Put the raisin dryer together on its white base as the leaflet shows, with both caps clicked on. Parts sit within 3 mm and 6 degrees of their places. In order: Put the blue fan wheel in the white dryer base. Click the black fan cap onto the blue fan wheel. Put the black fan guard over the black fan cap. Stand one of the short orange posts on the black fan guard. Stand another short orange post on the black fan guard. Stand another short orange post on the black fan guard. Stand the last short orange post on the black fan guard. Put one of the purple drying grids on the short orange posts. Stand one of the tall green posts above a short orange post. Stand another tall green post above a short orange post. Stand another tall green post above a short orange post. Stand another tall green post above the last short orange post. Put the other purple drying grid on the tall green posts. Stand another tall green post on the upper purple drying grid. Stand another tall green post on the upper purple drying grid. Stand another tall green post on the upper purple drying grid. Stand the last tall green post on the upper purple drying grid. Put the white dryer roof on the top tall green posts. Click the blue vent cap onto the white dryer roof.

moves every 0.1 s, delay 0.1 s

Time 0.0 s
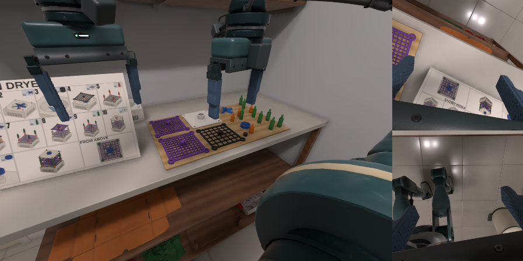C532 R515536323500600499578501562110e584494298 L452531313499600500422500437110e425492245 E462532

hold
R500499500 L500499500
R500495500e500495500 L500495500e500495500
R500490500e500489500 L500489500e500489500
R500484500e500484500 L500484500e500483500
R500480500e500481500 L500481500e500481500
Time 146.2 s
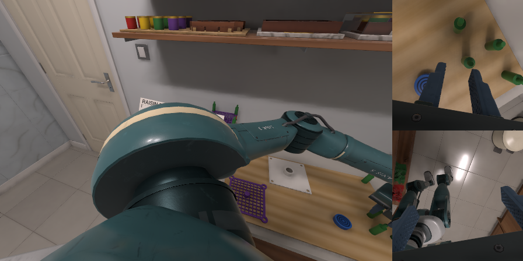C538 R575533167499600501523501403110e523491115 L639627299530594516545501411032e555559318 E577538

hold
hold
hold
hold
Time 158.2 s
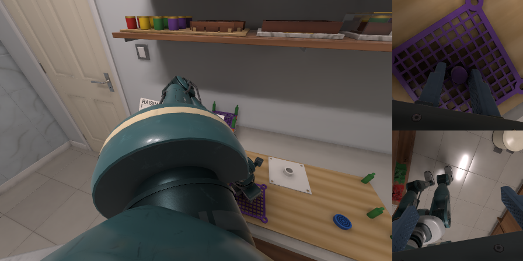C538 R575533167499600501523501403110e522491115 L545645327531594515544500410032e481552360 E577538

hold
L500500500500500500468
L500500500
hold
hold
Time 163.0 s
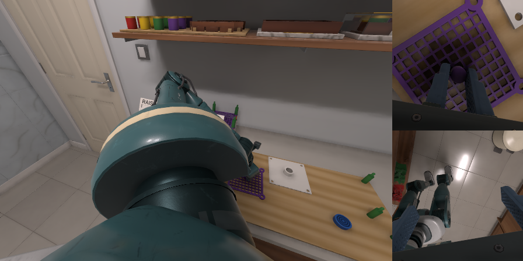C538 R575533167499600501523501403110e523491115 L550644348530594515545500411019e476549360 E577538

hold
hold
L500495500
L500486500
L500474501
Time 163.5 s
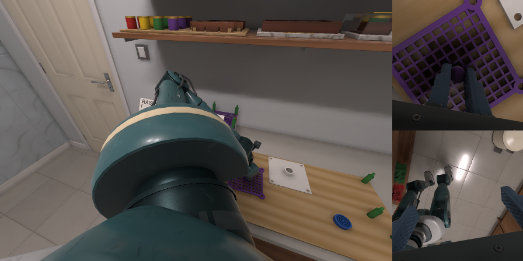C538 R575533167499600501523501403110e522491115 L550642348530594515545500411018e475548360 E577538

L501463500
L500458500
L500456500
L500456502
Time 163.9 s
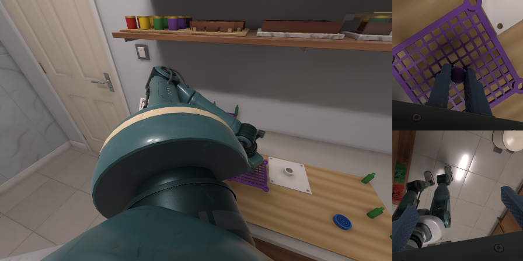C538 R575533167499600501523501403110e522491115 L550628348530594515545500411018e469545359 E577538

L502456506e484496496
L504458515e488500497
L507462525
L509466535
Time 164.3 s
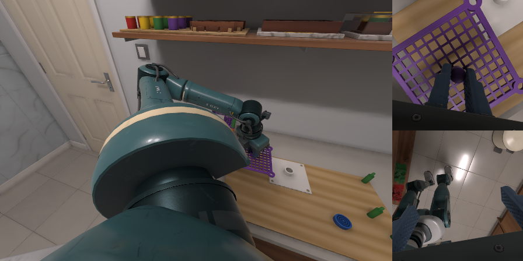C538 R575533167499600501523501403110e523491116 L551608354530594515545500411018e462543357 E577538

L509471542
L508475547
L506479549
L501483551
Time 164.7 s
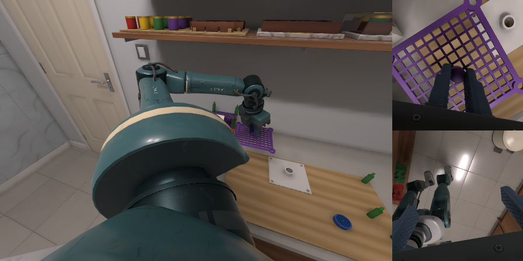C538 R575533167499600501523501403110e522491115 L554597373530594515545500411018e463542357 E577538

L495487552
L489492552
L483497551501499499500
L478502549
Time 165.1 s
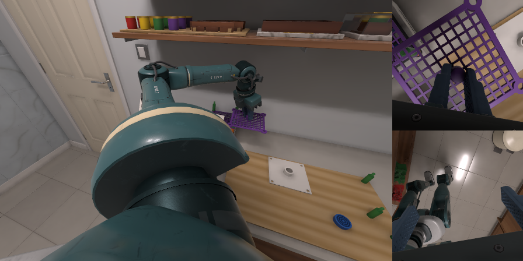C538 R575533167499600501523501403110e522491115 L550594394530594515545500411018e464542357 E577538

L474506547
L471509545
L470510545
L471510543
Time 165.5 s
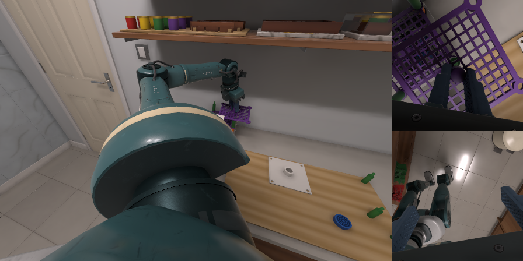C538 R575533167499600501523501403110e522491115 L539596411531594515546500411018e463542357 E577538

L473509540
L477508533
L483506524
L490503515
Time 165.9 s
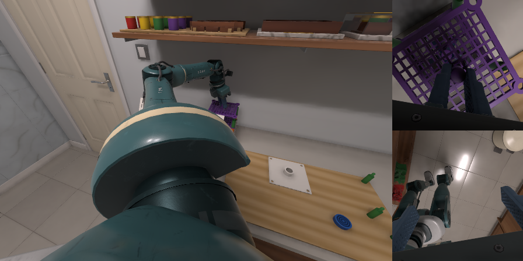C538 R575533167499600501523501403110e522491115 L529600426531594515546500411018e466543358 E577538

L496501507
hold
hold
hold
L505500502500499500500
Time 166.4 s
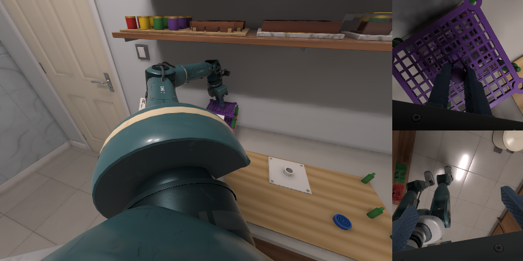C538 R575533167499600501523501403110e522491115 L527601429530594516546500411018e468543359 E577538

L510501505
L513501505
L511502505
L507505503
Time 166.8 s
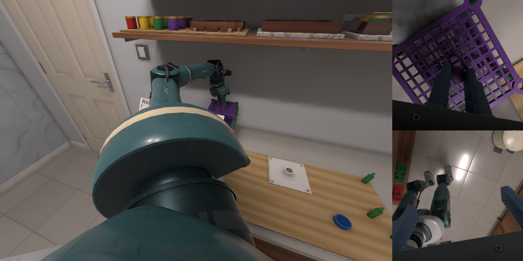C538 R575533167499600501523501403110e522491115 L530601431530594516547500412018e473544360 E577538

L502509501
L500511500
L500511500
L500511500
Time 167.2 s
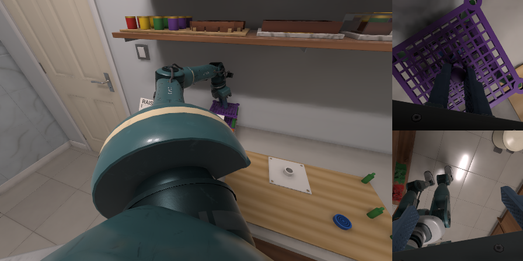C538 R575533167499600501523501403110e522491115 L532605431530594516547500411018e475545360 E577538

L500510500
L499506500
hold
L499502500500499500500
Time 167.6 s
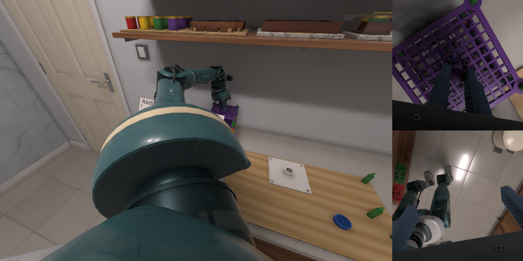C538 R575533167499600501523501403110e522491116 L532608431530594516547500411018e475545360 E577538

hold
hold
L500502501500500500514
hold
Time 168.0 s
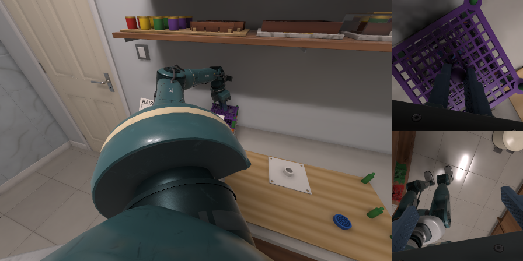C538 R575534167499600501523501403110e523491116 L532608431530594516547500412021e475545360 E577538

hold
hold
L500497499
L500489499
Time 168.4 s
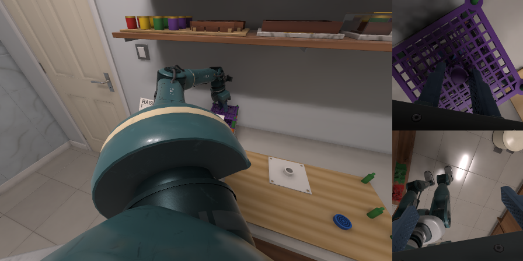C538 R575533167499600501523501403110e522491115 L532608431530594516547500412032e475545360 E577538

L502481498
L511480489
L522484477501500499500
L530494467501500498500
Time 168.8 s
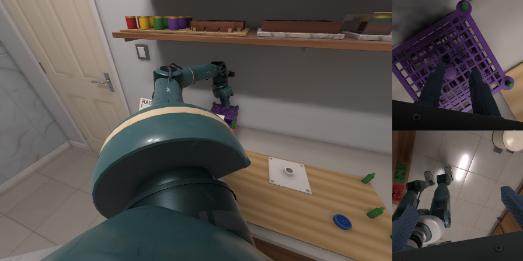C538 R575533167499600501523501403110e523491115 L535601428531594516547500412032e473544360 E577538

L534503463501500497500
L537509460501501497500
L537510460501501497500
L537510460501500497500
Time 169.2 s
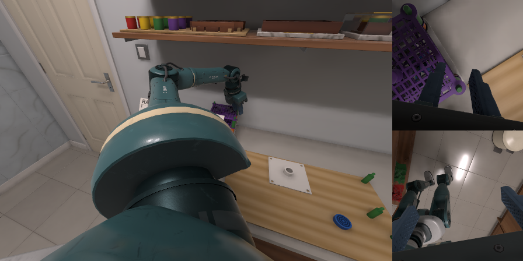C538 R575533167499600501523501403110e522491115 L549602413534592519547500411032e470543359 E577538

L537510460501500497500
L538509460501501497500
L537509460501501497500
L537509460501500497500
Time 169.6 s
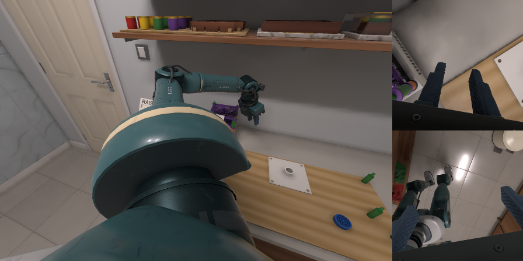C538 R575533167499600501523501403110e522491115 L567607395539590520546500411032e476545360 E577538

L537510460501500497500
L537510460501500497500
L537509460502501497500e528507501
L538509460502501497500e531505500
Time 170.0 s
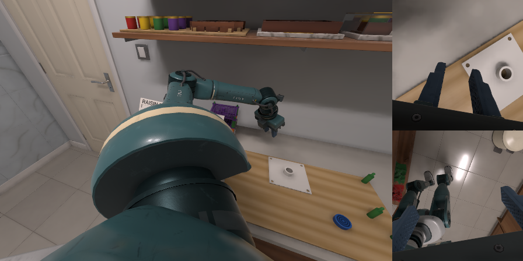C538 R575533167499600501523501403110e522491115 L583611378542588522546500411032e486549361 E577538

L538508460501500497500e533506498
L537509460501500497500e534510496
L536510460501500497500
L536510461502500497500
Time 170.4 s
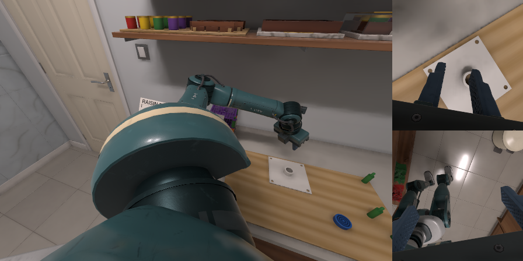C538 R575533167499600501523501403110e522491116 L597614363546586523545500411032e497551360 E577538

L537509461502500497500
L537509460501501497500
L537509460501501497500
L537509461501500497500
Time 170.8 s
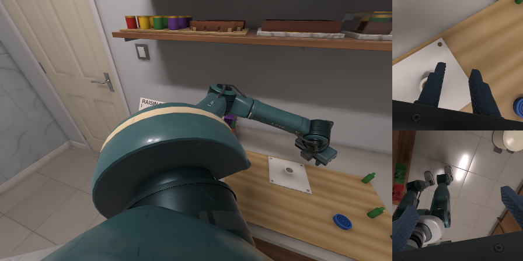C538 R575533167499600501523501403110e522491116 L612618347549583525545500411032e513556356 E577538

L537509460502500497500
L537509460502500497500e540509473
L536509460501500497500
L537508460501501497500
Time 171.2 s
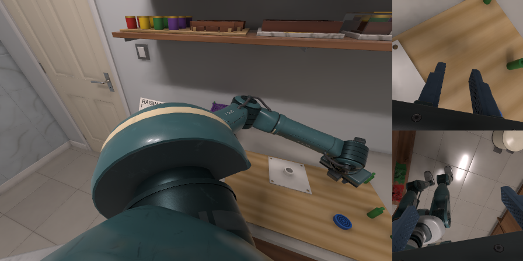C538 R575533167499600501523501403110e522491116 L630622329553580527545500411032e534562343 E577538

L536510460501501497500
L535509462502500497500
L531508466502500497500
L524505474
